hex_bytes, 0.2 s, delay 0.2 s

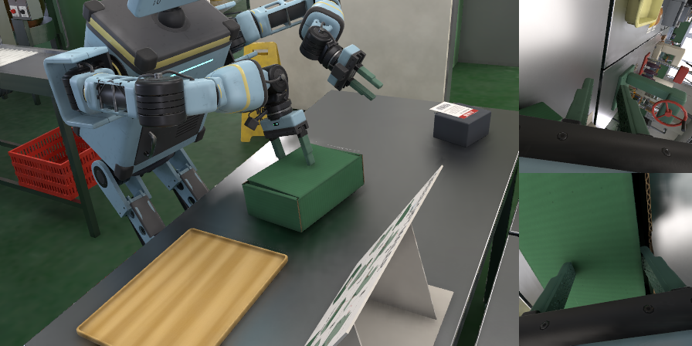R 41 617 1180, 26 94 -23, -69 34 63, 81. L 258 504 1328, 67 50 -56, 38 -87 -32, 30. Base. Camera 710, -4 48 88, 100 8 0

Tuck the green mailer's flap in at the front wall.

8008037FC8008008003A6800800800800800800B95800800800
